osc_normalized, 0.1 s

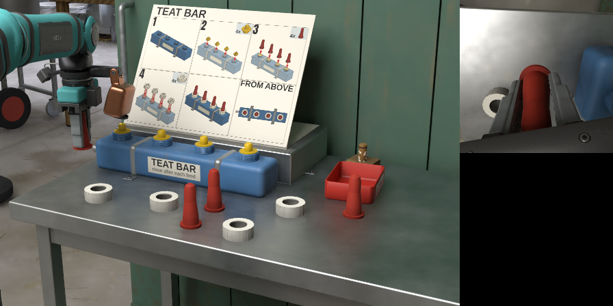R 575 257 97, 0 0 -100, 93 36 0, 29. Camera -518 -839 583, 79 52 -32, 55 -84 -1

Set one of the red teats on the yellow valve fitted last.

[0.133, -0.016, 0.060, 0.000, 0.000, 0.000, 0.49]
